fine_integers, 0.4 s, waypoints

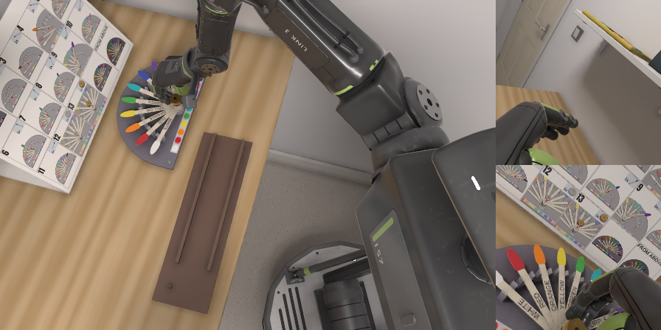R 385 -520 63, -1 1 -100, 90 -43 -1, 19, tips 13 30 124, 24 64 125, 6 64 125, -10 43 56, -22 42 51. L 491 130 412, 71 -62 -35, -65 -76 3, 96, tips 15 12 123, 21 -106 124, 4 -106 125, -13 -107 122, -28 -104 102. Base. Camera 309 59 1035, -6 -37 -93, -98 18 -1
38535,-52040,6322,-26442,-16707,36,1924,1345,2956,12419,2400,6361,12541,555,6398,12494,-1049,4300,5576,-2198,4171,5061,49115,12950,41214,21488,-7657,14764,9600,1503,1196,12309,2112,-10564,12424,399,-10617,12530,-1256,-10692,12154,-2815,-10436,10223,0,0,0

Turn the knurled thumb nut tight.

38509,-52090,6359,-27032,-15781,90,2799,1334,2388,12407,2290,6921,12523,549,6916,12499,-1072,4329,5567,-2118,4091,5121,49145,13001,41188,21465,-7660,14773,9600,1502,1195,12310,2112,-10563,12425,399,-10616,12531,-1257,-10693,12153,-2815,-10435,10223,5,16,4
